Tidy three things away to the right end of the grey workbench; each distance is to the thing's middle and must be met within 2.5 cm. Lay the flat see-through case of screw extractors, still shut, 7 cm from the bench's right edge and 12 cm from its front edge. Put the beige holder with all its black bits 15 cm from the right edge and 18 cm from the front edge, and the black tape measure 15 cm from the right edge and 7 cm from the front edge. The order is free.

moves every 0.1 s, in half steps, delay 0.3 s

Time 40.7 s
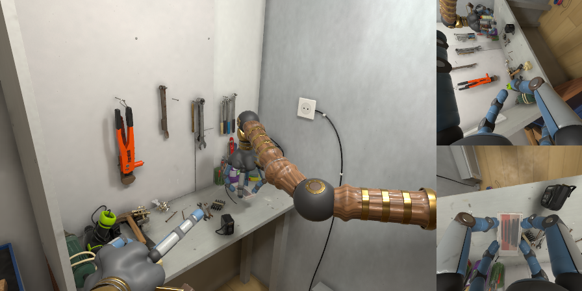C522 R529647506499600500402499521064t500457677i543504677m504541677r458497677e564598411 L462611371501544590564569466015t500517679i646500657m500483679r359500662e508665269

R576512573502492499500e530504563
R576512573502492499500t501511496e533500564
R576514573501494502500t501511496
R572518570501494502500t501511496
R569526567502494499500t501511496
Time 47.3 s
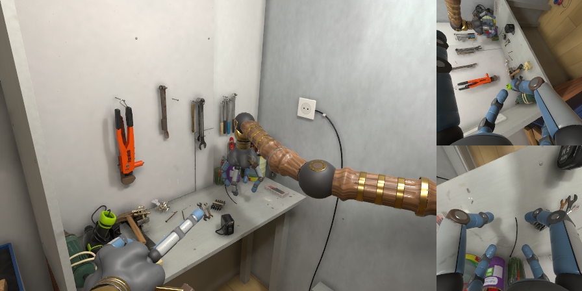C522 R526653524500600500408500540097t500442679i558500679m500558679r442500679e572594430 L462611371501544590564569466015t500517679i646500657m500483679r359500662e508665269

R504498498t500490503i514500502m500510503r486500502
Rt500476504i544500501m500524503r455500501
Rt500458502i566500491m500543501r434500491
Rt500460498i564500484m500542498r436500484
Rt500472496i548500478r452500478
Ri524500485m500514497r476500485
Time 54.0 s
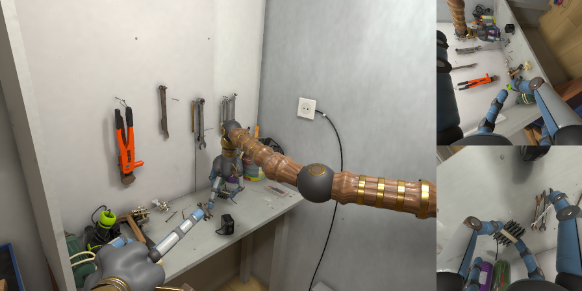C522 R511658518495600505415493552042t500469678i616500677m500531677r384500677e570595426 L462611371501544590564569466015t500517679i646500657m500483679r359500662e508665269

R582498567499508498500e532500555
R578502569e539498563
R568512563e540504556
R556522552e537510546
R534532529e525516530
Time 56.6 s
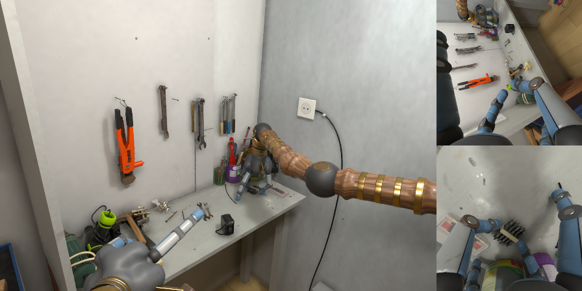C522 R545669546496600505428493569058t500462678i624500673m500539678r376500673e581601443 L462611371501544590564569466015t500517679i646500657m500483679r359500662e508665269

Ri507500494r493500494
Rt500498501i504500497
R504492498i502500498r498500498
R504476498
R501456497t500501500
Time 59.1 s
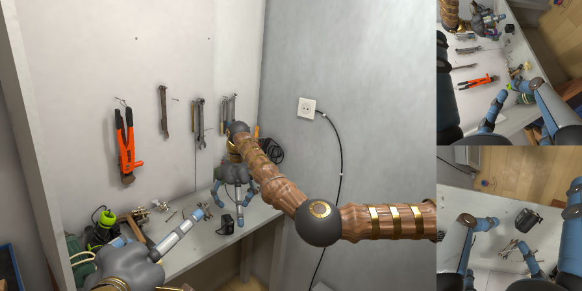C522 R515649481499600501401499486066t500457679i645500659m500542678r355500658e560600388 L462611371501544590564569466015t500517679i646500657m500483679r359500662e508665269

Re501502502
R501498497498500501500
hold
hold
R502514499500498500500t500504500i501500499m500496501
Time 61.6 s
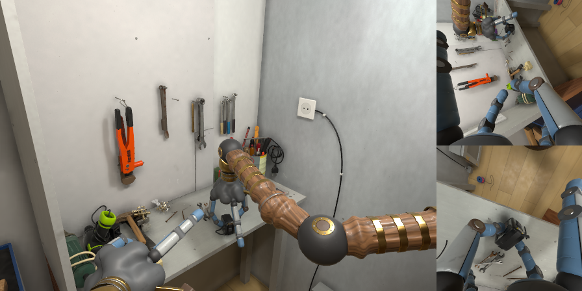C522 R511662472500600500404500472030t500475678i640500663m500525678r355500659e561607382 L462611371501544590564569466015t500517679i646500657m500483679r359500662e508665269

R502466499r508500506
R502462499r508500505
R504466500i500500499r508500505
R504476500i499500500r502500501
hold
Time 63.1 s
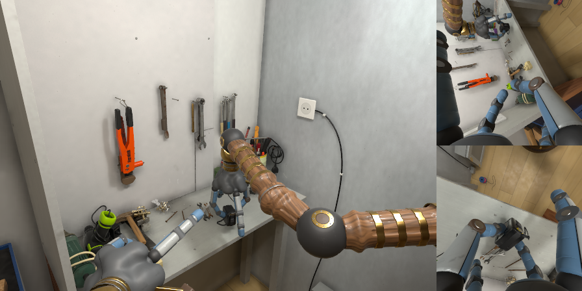C522 R513654475500600500405500469028t500476678i619500676m500524677r376500674e560603384 L462611371501544590564569466015t500517679i646500657m500483679r359500662e508665269

R575494571500484500500e503480548
R573494572502484499500e504478550
R573494572502484499500e510494556
R575496571502484499500e513500561
R576494573502484499500
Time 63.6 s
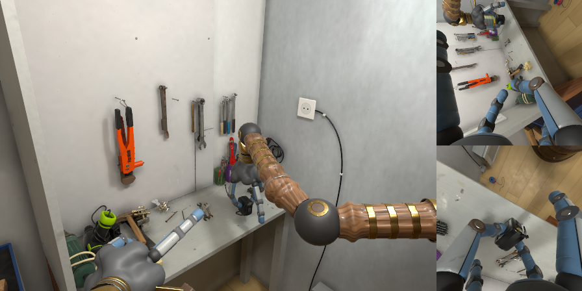C522 R530653492500600499410499457028t500476678i616500677m500524677r376500674e561602395 L462611371501544590564569466015t500517679i646500657m500483679r359500662e508665269

R573494572500484500500
R572498570500484500500
R570502566503484501500e522502561
R556514554503488501500e520504549
R541524537500494500500e518512533
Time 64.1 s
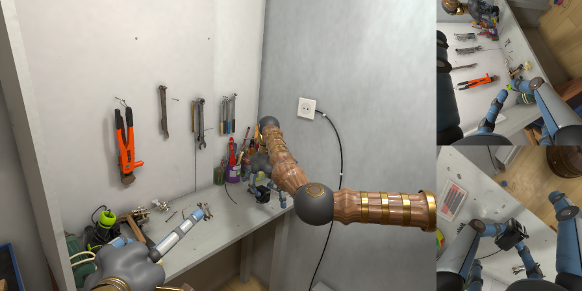C522 R550652512500600500418500443028t500476678i616500677m500524677r376500674e565601411 L462611371501544590564569466015t500517679i646500657m500483679r359500662e508665269

R525530521e513518520
R514530508e507518510
R505524502503500501500e503514501
R502518499
R502510499
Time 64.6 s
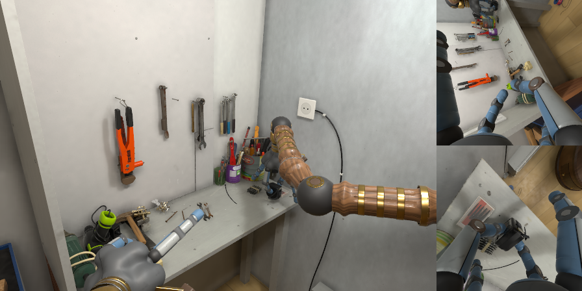C522 R563658526500600499424500435028t500476678i616500677m500524677r376500674e570604423 L462611371501544590564569466015t500517679i646500657m500483679r359500662e508665269

hold
hold
hold
hold
Rt500512493m499481490r495500497
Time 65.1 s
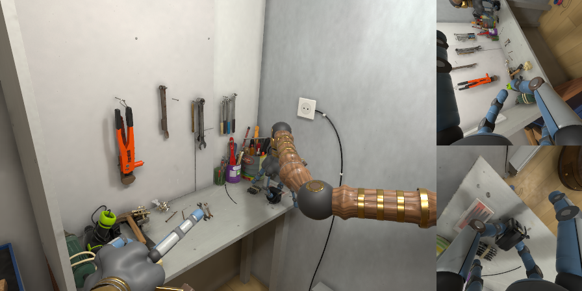C522 R564662526500600501424500435028t500476678i616500677m500524677r376500674e570606422 L462611371501544590564569466015t500517679i646500657m500483679r359500662e508665269

Rt500505498m500493497r498500499
Rt500499500m500501500r500500501
Rt500499500r502500501
Rt500498500m500502500
Rt500498500m500502500r501500501
Rt500494500i509500496m500506500r494500496
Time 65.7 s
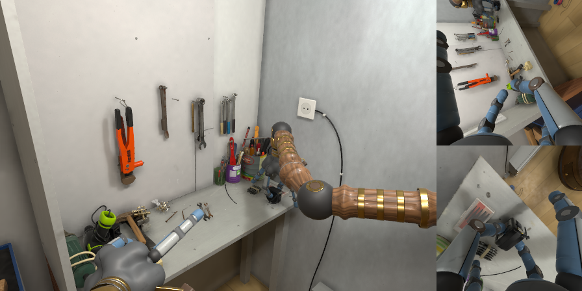C522 R564662526500600501424500435031t500475678i616500677m500525678r376500674e570606422 L462611371501544590564569466015t500517679i646500657m500483679r359500662e508665269

Rt500489500i517500491m500512500r486500491
Rt500487501i517500490m500514501r484500489
Ri516500489r485500488
Rt500495500i515500489r490500492
Rt500498500r493500494
Ri508500494
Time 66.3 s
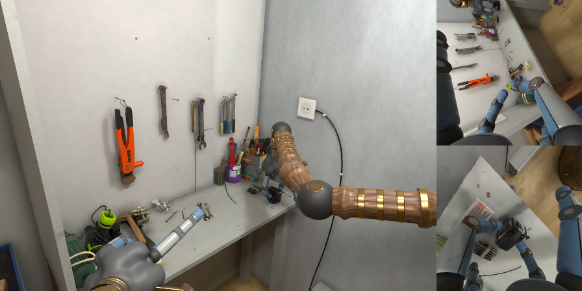C522 R564662526500600501424500435052t500464679i629500670m500536678r366500667e570606422 L462611371501544590564569466015t500517679i646500657m500483679r359500662e508665269

Ri504500497r498500498
hold
hold
R502496499r497500497
R502484499
R504468498
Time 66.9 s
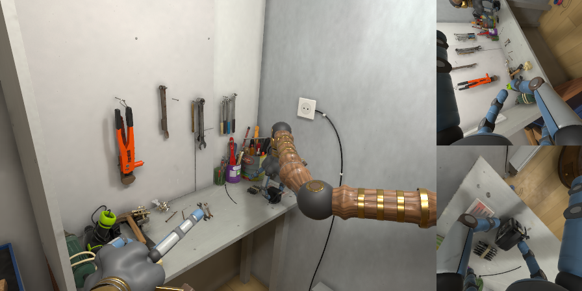C522 R564662526500600501424500435063t500459679i646500658m500541679r356500660e570606422 L462611371501544590564569466015t500517679i646500657m500483679r359500662e508665269

R504446498r496500496
R503430494e495464503
R507422471e483450482
R511424441e470428448
R516438421e465426423
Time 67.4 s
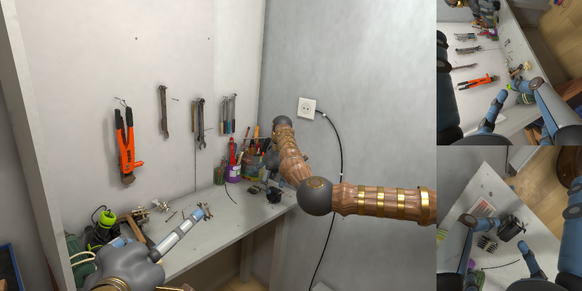C522 R564653526500600501424500435063t500459679i646500658m500541679r357500660e570603423 L462611371501544590564569466015t500517679i646500657m500483679r359500662e508665269

R517452411e470430416 Le499502503
R517464418e477454424
R513470432e486478441
R510480451e491492459
R508486468
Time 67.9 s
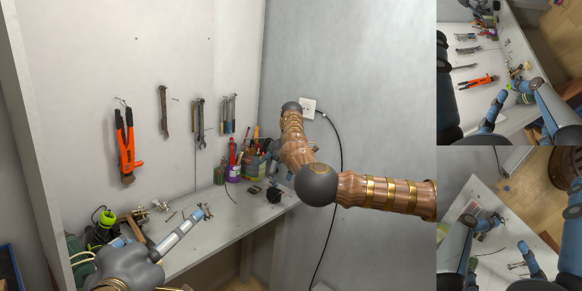C522 R567637507498600501424500435063t500459679i646500658m500541679r357500660e562585406 L462611370501543590564569466015t500517679i646500657m500483679r359500662e508665269

R507494483
hold
hold
R503498501
hold
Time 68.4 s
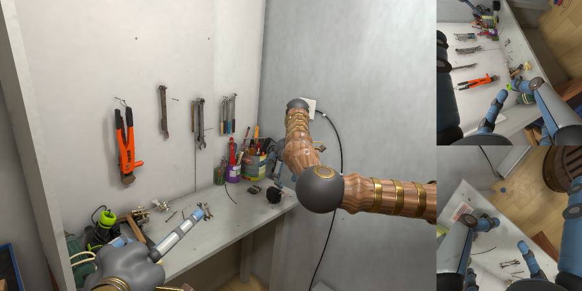C522 R568633497499600501424500435063t500459679i646500658m500541679r357500660e559582395 L462611371501544590564569466015t500517679i646500657m500483679r359500662e508665269

hold
hold
hold
hold
hold
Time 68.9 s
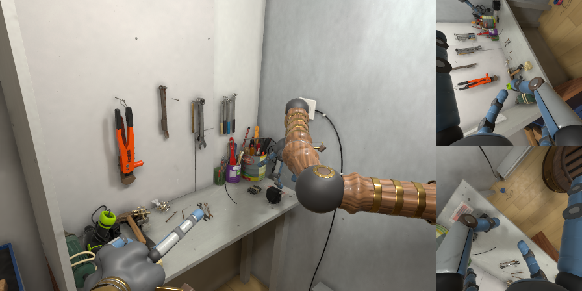C522 R568633497500600501424500435063t500459679i646500658m500541679r357500660e559582395 L462611371501544590564569466015t500517679i646500657m500483679r359500662e508665269

hold
hold
hold
hold
hold
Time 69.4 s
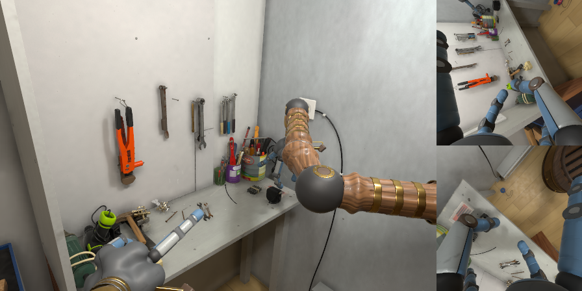C522 R568633497500600501424500435063t500459679i646500658m500541679r357500660e559582395 L462611371501544590564569466015t500517679i646500657m500483679r359500662e508665269

done
